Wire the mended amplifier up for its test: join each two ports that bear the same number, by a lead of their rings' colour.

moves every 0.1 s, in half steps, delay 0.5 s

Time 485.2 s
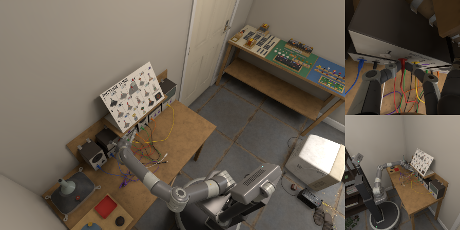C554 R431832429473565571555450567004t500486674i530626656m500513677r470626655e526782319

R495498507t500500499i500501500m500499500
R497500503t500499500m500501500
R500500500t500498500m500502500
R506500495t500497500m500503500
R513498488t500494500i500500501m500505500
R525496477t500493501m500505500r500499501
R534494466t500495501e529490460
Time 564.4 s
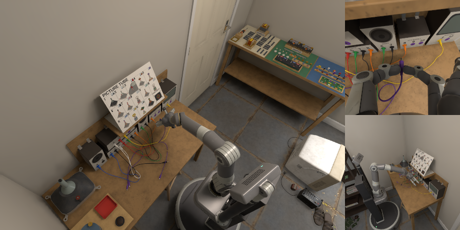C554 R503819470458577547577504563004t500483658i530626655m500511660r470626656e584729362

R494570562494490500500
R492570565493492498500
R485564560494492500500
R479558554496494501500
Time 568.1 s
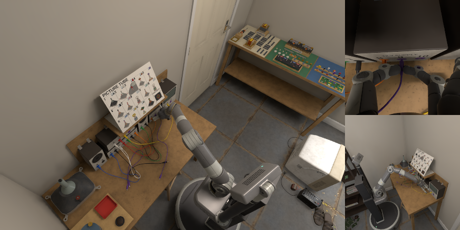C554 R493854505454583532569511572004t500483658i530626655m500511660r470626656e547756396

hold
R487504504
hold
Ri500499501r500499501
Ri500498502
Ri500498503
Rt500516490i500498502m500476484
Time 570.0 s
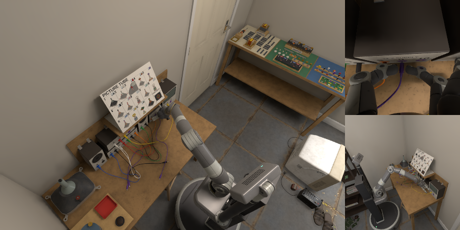C554 R492854505454582533569510572017t500478658i530625656m500518660r470626656e547757396

R506492495506500500500
hold
hold
hold
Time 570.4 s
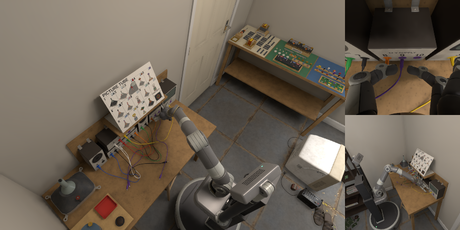C554 R496846502451576542567502574021t500477658i530625656m500521660r470625657e553749390

Rt500500501m500501501
Rt500489510m500511510
Rt500468520m500535519
Rt500447518m500555517
Rt500444508m500551508
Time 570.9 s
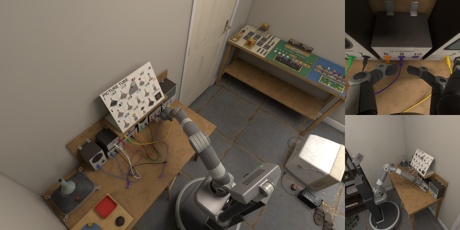C554 R497844501451575545567500574021t500476658i530625657m500521660r470625657e556746387

Rt500462500m500535499
Rt500477496m500518497
Rm500508498
hold
Rt500503499m500499499
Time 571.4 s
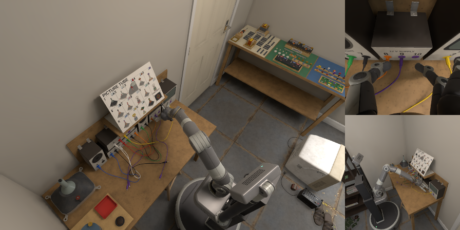C554 R497844501451575545567500574081t500449677i530625657m500554679r470625657e556746387

Rt500507502m500486504
Rt500532509m500477506
Rt500535509m500476506
Rm500476504
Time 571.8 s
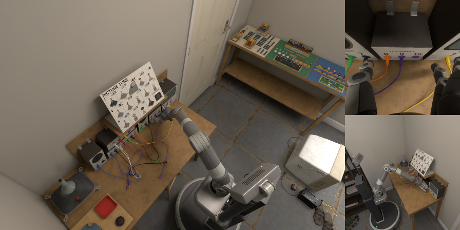C554 R497844501451575545567500574152t500409677i530625657m500590678r470625657e556746387

Rt500518502m500476502
Rt500511500m500476501
Rt500509499m500478499
Rt500511498m500484498
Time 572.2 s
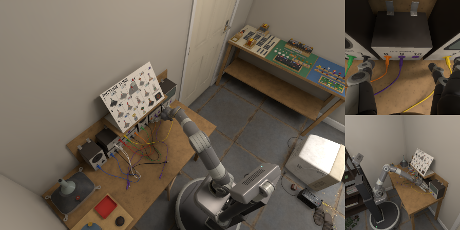C554 R497844501451575545567500574138t500417679i530625657m500578681r470625657e556746387

Rt500513497m500489497
Rt500514496m500492497
Rt500514495m500492497
Rt500514494m500493496
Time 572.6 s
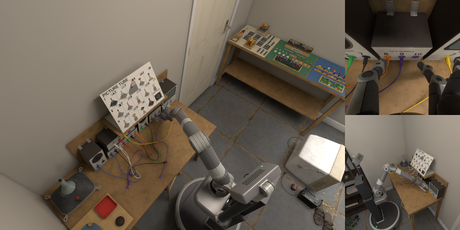C554 R497844501451575545567500574078t500446685i530625657m500548685r470625657e556746387

Rt500512495m500492497
R499504501t500508496m500495498
R494512503
R491520505
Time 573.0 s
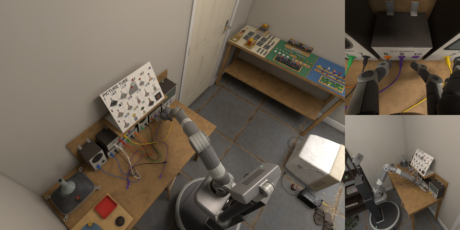C554 R497844501451575545567500574050t500458683i530625657m500532683r470625657e556746387

R491526508
R494530508
R494528505
R497520503
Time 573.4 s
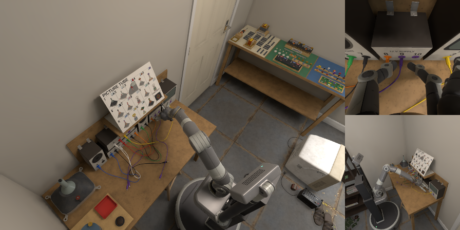C554 R497844501451575545567500574026t500474677i530625657m500523679r470625657e555746387

R500512500
hold
hold
R500500500
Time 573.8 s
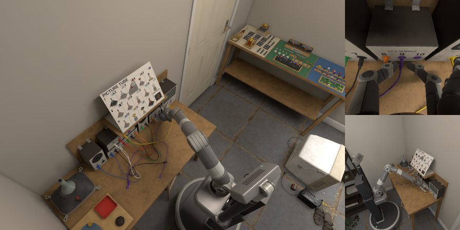C554 R495850503451575545567500574021t500477676i530625657m500521678r470625657e553749390

hold
hold
Rt500501500m500497499
Rt500505500m500494500
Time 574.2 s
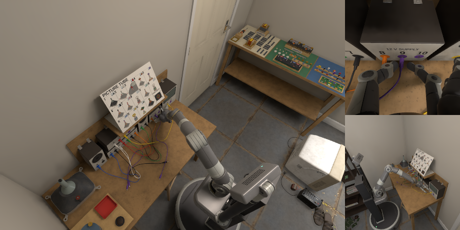C554 R495853503451575545567500574021t500477676i530625657m500521678r470625657e552750391

hold
R499498499t500505500m500495500
Rt500505500m500494500
Rt500505500m500494500
Rt500502499m500496498
Rt500516493i500495504m500475487r500495504
Rt500528484i500493506m500458472r500493506
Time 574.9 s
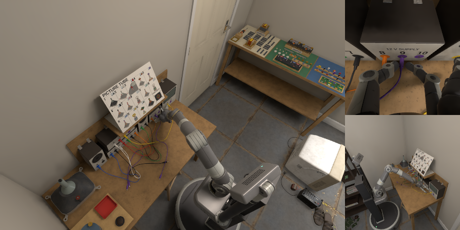C554 R495853503451575545567500574014t500480676i530625657m500517678r470625657e552750391

Rt500535479i500493506m500450463r500493506
R500500500i500492506r500492506
Ri500492506m500450464r500492506
Rt500533481i500492505r500492506
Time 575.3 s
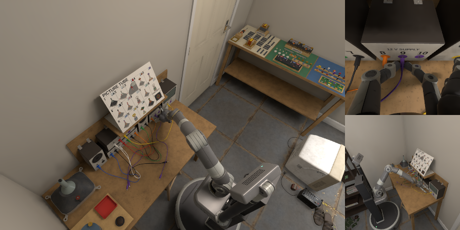C554 R495853503451575545567500574008t500482676i530625657m500514679r470625657e552750391

Ri500492505r500492505
Ri500492505r500492505
Ri500492505m500450463r500492505
Ri500492505r500492505
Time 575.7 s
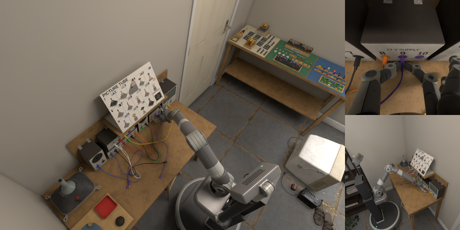C554 R495853503451575545567500574004t500485674i530617663m500512677r470617663e552750391

Ri500491504r500493504
hold
Ri500494503
hold
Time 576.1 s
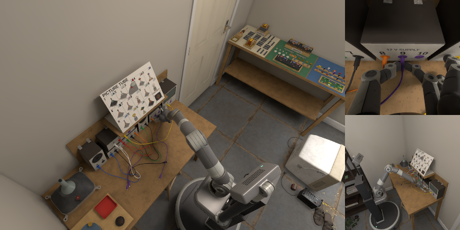C554 R495853503451575545567500574004t500485674i530607670m500513677r470607670e552750391

hold
Ri500510494r500511493
Ri500521487r500521487
Ri500521487r500521486
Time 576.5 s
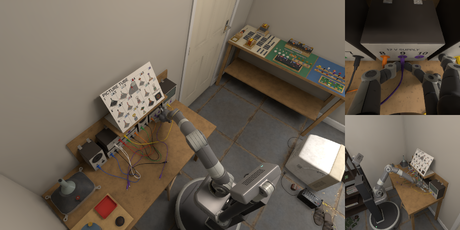C554 R495853503451575545568500574004t500485674i530598674m500512677r470598675e552750391

Ri500520485r500518486
Ri500513488
Ri500507493
Ri500502498
hold
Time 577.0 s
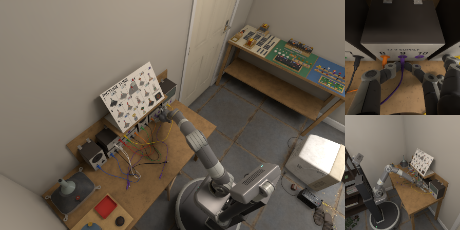C554 R495853503451575545568500574004t500485674i530611667m500513677r470613666e552750391

hold
R494498503
R488498505
R486498508
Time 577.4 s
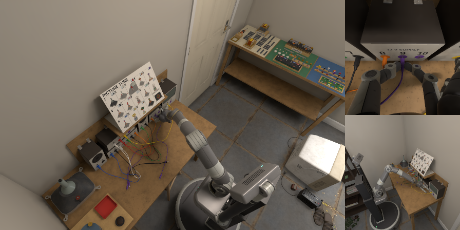C554 R495853503451575545567500574004t500485674i530626655m500513677r470626656e552750391

R484498509
R484498509
R486498508
hold
hold
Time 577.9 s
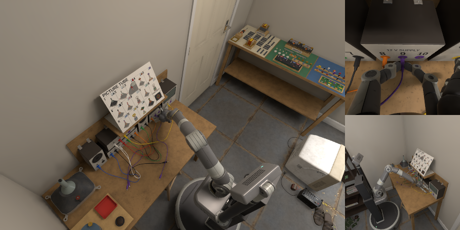C554 R494853503451575545567500574004t500485674i530626655m500513677r470626656e552751391

R493498504t500517492m500471485
R494498503t500499500m500499500
R497500503t500499500m500501500
R501500501t500497500m500502500
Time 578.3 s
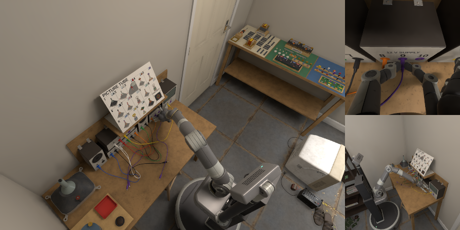C554 R494853504451575545567500574004t500485674i530626655m500513677r470626656e551751391

R506496497t500497500m500502500
R512488492t500494500m500505499
R522474483t500494501i500499501m500506500r500499501
R531464474t500496501
R534460472i500499501
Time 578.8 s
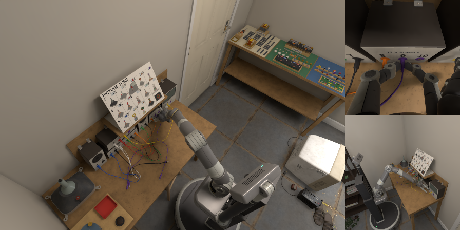C554 R493853504451575545567500574008t500484674i530626655m500515678r470626656e551751392

R531462474
R523472481
R516484488
R506494495t500499500
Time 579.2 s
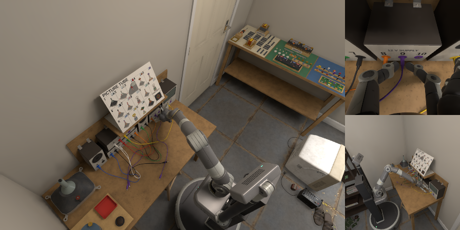C554 R496850502451574545567500574017t500479675i530626655m500519677r470626656e554748390

hold
R500500500
hold
hold
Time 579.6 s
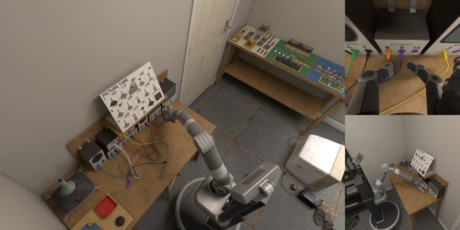C554 R503842497450574545567500574021t500477675i530625656m500522678r470625656e562741384

hold
Rt500496502m500503502
Rt500480507m500520506
Rt500461507m500544505
Rt500445501m500558499
